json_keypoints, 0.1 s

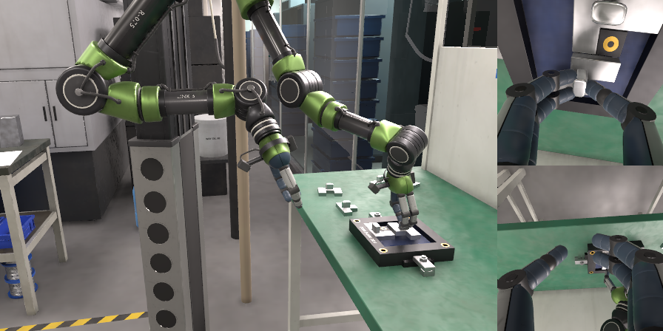R 259 -243 211, 35 12 -93, -32 95 0, 28, tips 0 -23 146, 12 22 146, -12 22 146. L 541 -21 65, 18 -5 -98, -27 96 -10, 8, tips 0 13 144, 12 -12 146, -12 -12 145. Base. Camera 310 -1100 549, -17 94 -29, 99 17 -2
{"right": {"points": [216.9, -257.8, 322.6, 266.9, -266.0, 211.2, 251.5, -220.5, 211.2], "thumb": [0.0, -23.3, 145.7], "index": [11.5, 21.8, 146.2], "middle": [-11.5, 21.8, 146.2]}, "left": {"points": [518.7, -15.4, 183.2, 536.8, -8.1, 64.0, 544.4, -34.7, 66.7], "thumb": [0.0, 12.9, 143.5], "index": [11.5, -12.0, 145.6], "middle": [-11.5, -12.0, 145.4]}, "base": [0.0, 0.0, 0.000]}

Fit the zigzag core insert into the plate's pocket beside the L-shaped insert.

{"right": {"points": [216.9, -257.6, 322.5, 267.1, -266.3, 211.1, 251.5, -220.2, 211.1], "thumb": [0.0, -23.6, 145.7], "index": [11.5, 22.2, 146.3], "middle": [-11.5, 22.2, 146.3]}, "left": {"points": [517.7, -15.1, 175.5, 536.9, -11.6, 56.6, 542.3, -30.7, 58.6], "thumb": [0.0, -12.4, 130.4], "index": [11.5, 11.9, 132.7], "middle": [-11.5, 10.8, 133.5]}, "base": [0.2, 0.0, 0.000]}
